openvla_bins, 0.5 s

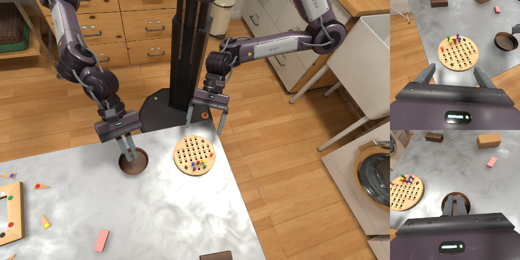R -182 73 604, 25 89 37, -86 38 -33, 9. L 28 -7 697, -22 95 23, -98 -22 -3, 95. Camera 1515, 13 -47 -88

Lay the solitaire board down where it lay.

126 135 145 128 128 128 16 172 100 95 128 128 128 221
